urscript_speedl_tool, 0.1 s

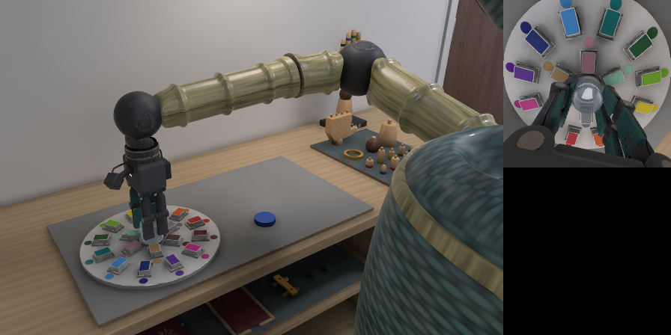R -207 515 794, -1 100 0, -57 0 82, 39. Camera 578, 0 44 90, 100 0 0

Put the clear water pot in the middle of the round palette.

speedl(in_tool([0.001, 0.005, -0.014, -0.03, 0.02, 0.01]), a=5)
rq_move(142)
